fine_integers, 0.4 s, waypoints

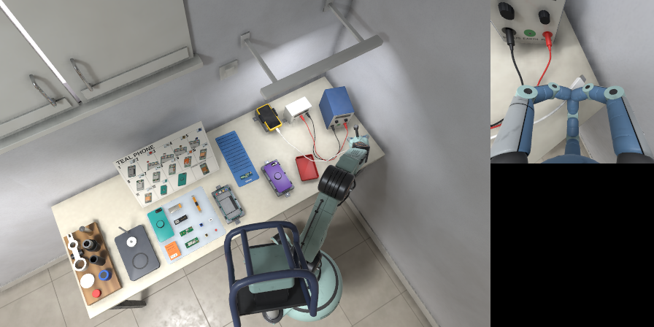R 221 -623 95, 29 -60 -74, -87 -48 5, 1, tips 0 -10 133, 5 3 131, -8 6 133. Base. Camera -10 294 1596, 29 -24 -92, -61 -79 1
22117,-62317,9470,22599,-13021,8295,106,0,-963,13250,529,298,13129,-797,585,13279,0,0,0

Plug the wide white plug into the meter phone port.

25078,-58280,13013,27421,-9801,5820,0,0,-582,13039,300,139,12945,-418,269,12965,3,0,0
